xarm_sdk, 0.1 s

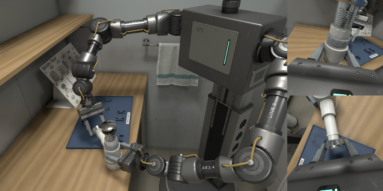R 580 -214 78, 1 50 -86, 100 -3 0, 58. L 583 -56 85, 40 -91 -13, -92 -40 0, 65. Base. Camera 815 502 729, -48 -69 -54, -81 58 -2
right.set_servo_cartesian([579.9, -214.5, 77.7, -179.9, -30.2, 88.1])
right.set_gripper_position(450)
left.set_servo_cartesian([583.4, -56.4, 85.1, 178.7, -82.3, -65.0])
left.set_gripper_position(499)
base.move(0.0, 0.0, 0.0)

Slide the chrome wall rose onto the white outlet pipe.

right.set_servo_cartesian([579.9, -207.8, 77.5, -179.9, -30.2, 88.2])
right.set_gripper_position(374)
left.set_servo_cartesian([583.4, -56.3, 85.0, 178.7, -82.3, -65.1])
left.set_gripper_position(423)
